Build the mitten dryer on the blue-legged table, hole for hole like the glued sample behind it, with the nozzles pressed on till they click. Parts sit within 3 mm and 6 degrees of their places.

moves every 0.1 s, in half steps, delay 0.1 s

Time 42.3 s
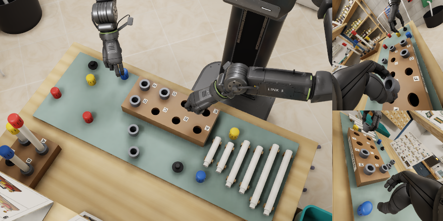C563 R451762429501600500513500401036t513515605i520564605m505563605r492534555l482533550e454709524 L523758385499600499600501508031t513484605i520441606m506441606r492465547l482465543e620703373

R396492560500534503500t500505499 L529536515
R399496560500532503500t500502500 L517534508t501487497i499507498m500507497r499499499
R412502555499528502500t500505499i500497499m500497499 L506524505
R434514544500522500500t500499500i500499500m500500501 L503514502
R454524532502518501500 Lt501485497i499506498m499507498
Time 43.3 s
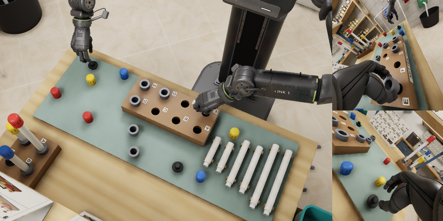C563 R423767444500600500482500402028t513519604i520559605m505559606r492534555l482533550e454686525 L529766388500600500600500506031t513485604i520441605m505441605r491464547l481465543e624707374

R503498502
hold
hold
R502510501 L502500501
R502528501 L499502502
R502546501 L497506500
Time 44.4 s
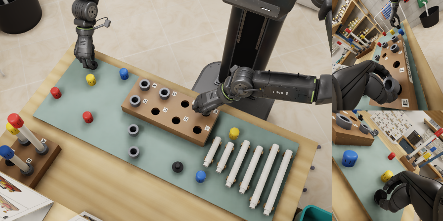C563 R423779445500600500482500402020t513522604i520556605m505554605r492534555l482533550e453697525 L528767388500600500600500506031t513485604i520441605m505441605r491464547l481465543e623707374

Ri500495500m500496500 L504510501
Rt500503500i500495500m500496500 L503512502
Rt500503500i500495500m500496500 L502512501
Rt500499500i500499500m500498500 L502510501
Rt500506498i499497499m500498499l500500499 L502508501
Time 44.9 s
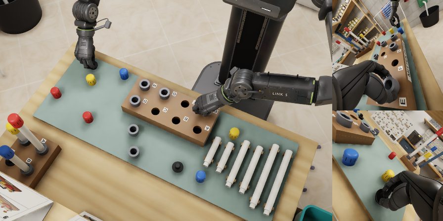C563 R423780444500600500482500402013t513524605i520550606m505550605r492534555l482533550e453699525 L528770388500600500600500506031t513485604i520441605m505441605r491464547l481465543e623709374

Rt501514496i499494498m499496498r500500498l500500498
Rt502519494i499492497m499494497l501500498
Ri499492497m499493497r500500497l501501498
Ri498490496m500492496l501501498
Rr500500498
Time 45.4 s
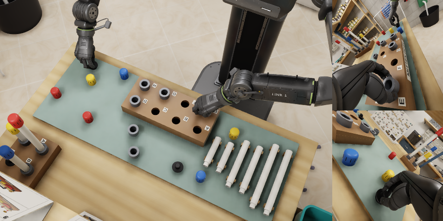C563 R423780445500600500482500402010t513527604i520550605m504549605r492534553l483533548e453699525 L528771388500600500600500506031t513485604i520441605m505441605r491464547l481465543e623709374

R502496501r500500498l500500498 Lt500490499i499504500m500505499
R502482501m500493497r500500498l500500498 L502502501t500497500i500501500m500501500
R507468498 L502504501t500501500i500499500m500499500
R522454485500502500500r500500498l500500498 Lt500501500m500499500
R542448467 L504498501t500501500i500498500m500498500
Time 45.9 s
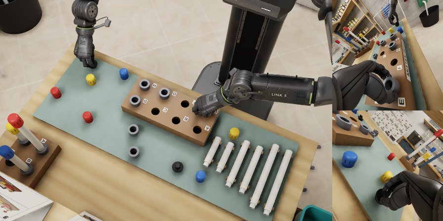C563 R423777444500600500481500402010t513527604i520550605m505549605r492534550l482534545e453696525 L528772388500600500600500506034t512487605i520441605m505440606r491464547l481465543e623710374

R566450446500504500500 L504486501t500502500i500497500m500497500
R586456431r500501499l500501499 L503472500t500506500i500492500m500492500r500500501l500500501
R596460418500504500500e507616495 L498458493500498500500t500505500i500492500m500492500r500501503l500501503
R600460413499506502500e512646479 L492454481500494500500t500502500r500502506l501503504
R600458411 L480460458500490500500i500497500r500501504l500501503
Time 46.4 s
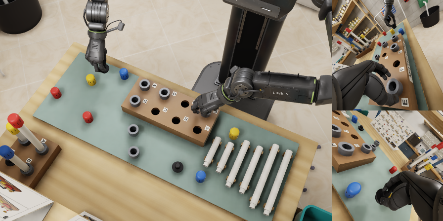C563 R439768431500600501479501402010t513527604i520550605m505549605r492534548l482534543e453701525 L528767387500600500600500507047t512492605i520433605m505432606r491465548l481466544e623708374

R601458409497506500500r499501499l500501499 L467472435500486500500t500495500i500504500m500505499r500501506l501501505
R604460409 L456484411500484500500t500494500i500505500
R606460408500504500500e509580389 L447490396500480500500t500494500i500505500m500505500
R606462408499504502500e502546382 L443492388499478502500t500495500i500505500m500505500e439494503
R605466410499504502500e498518378 L443494388499478502500t500496500i500505500m500504500e433498508
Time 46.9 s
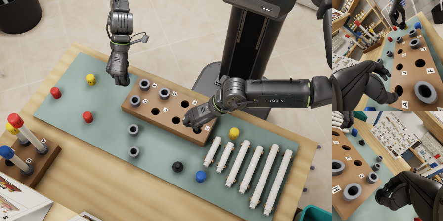C563 R460760411500600500475501403010t513527604i520550605m505549605r491535547l482535542e456727510 L519762371501600501598499518037t512486605i520436605m505436605r491466555l482467550e617705373

R603474413497504500500e499500379 L445496392499478502500t500496500e430502511
R598486419500504500500e501490386 L450498399499480502500i500501500e426508513
R585504429e507488401 L456502411499482502500t501491498i499504499m500504499r500500499l500500499
R571522444500502500500e508488422 L463508424497484500500t500498500i500501500m500501500r501500500l501500500
R547538463498502499500e506490451 L474518443497486500500i500499500l501500500
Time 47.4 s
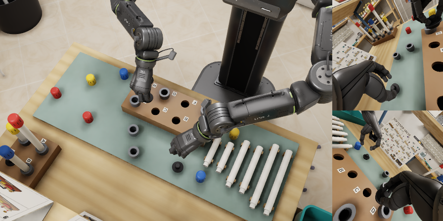C563 R480757393500600501472501404010t513527604i520550605m505549605r491535547l482535542e456729485 L508762349500600502595499532025t513479604i520442605m505441605r491466555l482467550e602705375

R528546481e502492476 L481524459497490500500i500498501r500500501l500500501
R511540493 L489524478t500502500
R506530499 L496522492497496500500t500501500
R502516501 L501514498
hold
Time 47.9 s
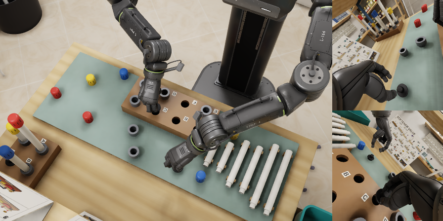C563 R485765389500600500472500404010t513527604i520550605m505549605r491535547l482535542e457727479 L504767341501600501593499537028t513481604i520440606m505441605r492466556l482467550e594708378

L503500502499500502500
hold
hold
L502502501
R502502504 L502518501
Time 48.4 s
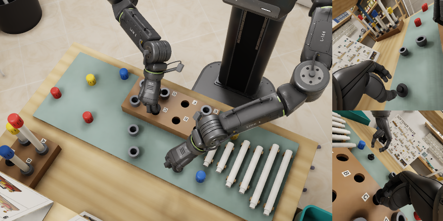C563 R485766389500600500472500404010t513527604i520550605m505549605r491535547l482535542e457728479 L504767341500600500593500538028t513481605i520440606m505441605r491466556l482467550e594709378

R502504504 L502536501
R502506504 L503552502
R502508501 L503556502t500497500i500504500m500502500
R502508501 L503548502t500495500i500506500m500504500
R503508500 L503534502t500495500i500506500m500504500
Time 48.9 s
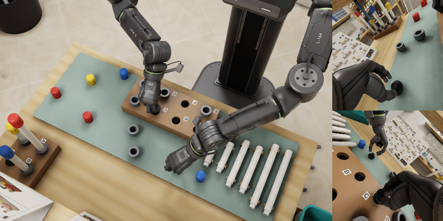C563 R485767390500600500472500404010t513527604i520550605m505549605r491535547l482535542e457728480 L504776341500600500593500538026t513480605i520442606m505442605r491466556l482467550e592713380

R503508502 L503518502t500495500i500507500m500504500
R503510502 Lt500496500i500506500m500504500
R502510501 Lt500496500i500507499m500504500
R502508501 L503500502t500501500i500502499m500505500
R503508500 Lm500505500
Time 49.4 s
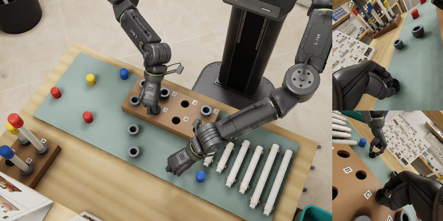C563 R485769390500600500472500404010t513527604i520550605m505549605r491535547l482535542e457729480 L504780341500600500593500538014t512475605i520450606m505448605r491466556l482467550e591716381

R502508501 Lm500505500
Lt500497500m501500500
R502502501 Lt501489498i499504499m500501499r500500499l500500499
Lt501482495i499507498m500504497r500500497l501500498
Lt502480493i498509497m499508496
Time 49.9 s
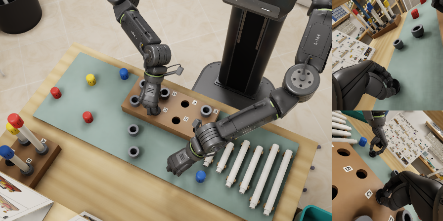C563 R485771390500600500472500404010t513527604i520550605m505549605r491535547l482535542e458730480 L504780342500600500593500538012t513475605i520450605m505450605r492466555l482467550e591716381

Lt501488496i499507498m500506497l501500498
Lr500500498l501500498
R503500502t500508498i499495499m500496499 L503490502r500500498
R503504502t499500500i500499500m500499500 L503476502r500500498l500500498
Rt500499500i500501500m500501500 L504458508
